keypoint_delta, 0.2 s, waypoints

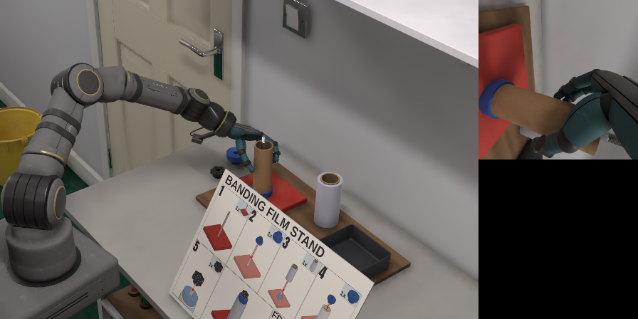R 74 1085 1570, 45 66 -60, 80 0 60, 56, tips 13 5 105, 18 74 105, 3 74 105. Camera 2050, 1 57 82, 100 -2 0

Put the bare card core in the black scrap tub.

R500500500508500506492500494t500505500i500496500m500495500
